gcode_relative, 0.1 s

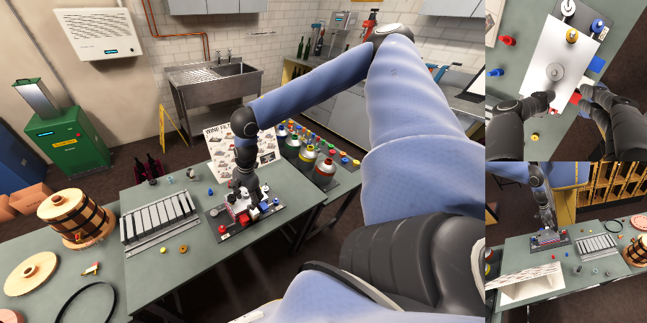R 512 -275 158, 0 0 -100, -92 -40 0, 41, tips 0 -30 176, 15 33 178, -15 33 178. Base. Camera 128 -49 776, 65 -36 -67, -49 -87 0

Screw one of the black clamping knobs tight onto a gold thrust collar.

G91 G1 X11.4 Y2.0 Z0.2 A0.0 B0.0 C0.0 S49.6
M100 (thumb) 0.0 -1.4 0.7
